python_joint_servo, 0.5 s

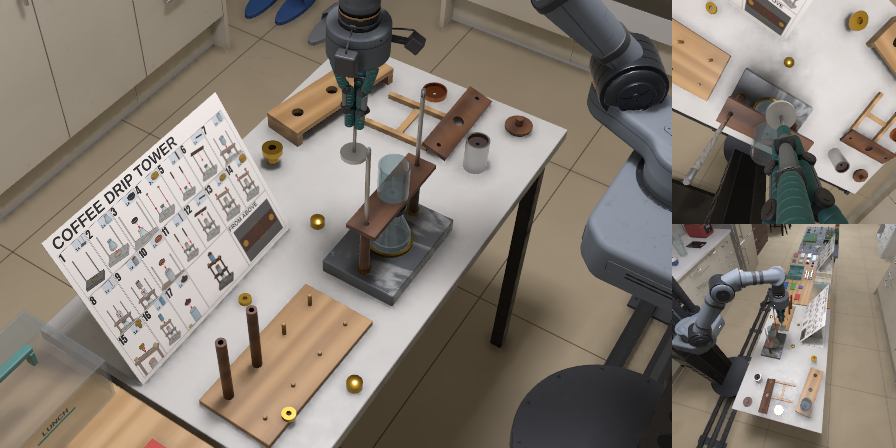R joints 22 -57 35 65 -29 95 -69, 559 187 302, 1 1 -100, 97 -26 1, 4. Torso joints 769. Base. Camera -74 1192 1369, 37 -55 -74, -83 -56 0
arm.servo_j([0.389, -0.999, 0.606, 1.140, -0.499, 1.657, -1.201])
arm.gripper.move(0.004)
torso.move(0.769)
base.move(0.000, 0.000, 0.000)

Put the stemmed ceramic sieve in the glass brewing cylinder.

arm.servo_j([0.392, -1.065, 0.490, 1.218, -0.523, 1.719, -1.163])
arm.gripper.move(0.001)
